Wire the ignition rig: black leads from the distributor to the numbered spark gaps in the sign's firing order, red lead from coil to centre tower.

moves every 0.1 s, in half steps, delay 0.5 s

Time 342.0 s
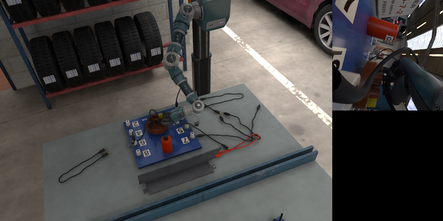C543 R468797555412532535457477413002t516535606i520560607m507545562r490543556l478542551e488743623

R504520507
R502520508
R503520512
hold
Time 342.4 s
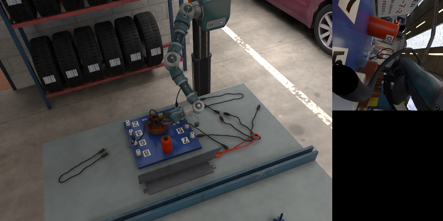C543 R468798555412532535457475413001t514537605i519562607m507545562r490543556l478542551e489743623

R504518509
hold
hold
R503508503
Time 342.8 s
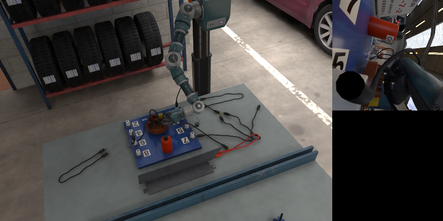C543 R468798555412533535456475414001t513538604i519562607m507545562r490543556l478542551e490744623

R500500500
R500496498
hold
hold
hold
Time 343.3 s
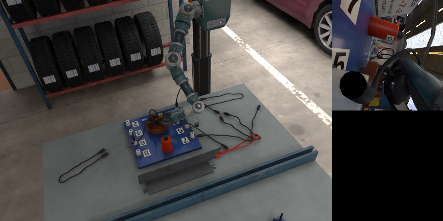C543 R468799555412533535456475414001t513538604i519562607m507545562r490543556l478542551e490744623

R501500504
R501502504t505516491
Rt505511495i501489495m500499503r500499501l500499501
R501500504t503500499i499498499m500498507r500498506l501498505
